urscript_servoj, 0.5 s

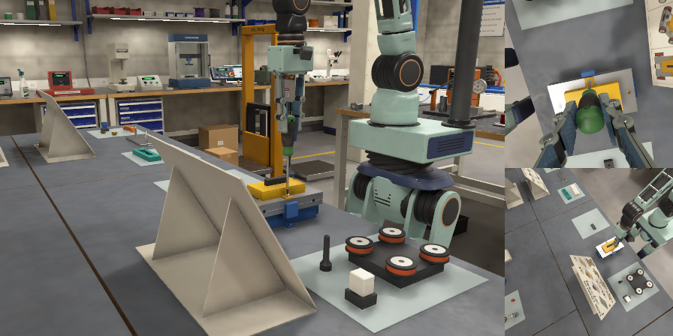R joints 9 8 11 119 -1 53 -90, 412 7 265, 0 1 -100, 100 4 0, 31. Torso joints 443. Base. Camera 1079 878 442, -52 -81 -26, -84 54 0
servoj([0.1643, 0.1363, 0.1916, 2.0783, -0.0256, 0.9327, -1.5713])
rq_move(198)
set_torso([0.443])
set_base([0.000, 0.000, 0.0000])

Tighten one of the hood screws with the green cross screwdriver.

servoj([0.0732, 0.1441, 0.0875, 2.0711, -0.0129, 0.9252, -0.4713])
rq_move(255)
set_base([0.000, 0.000, 0.0001])
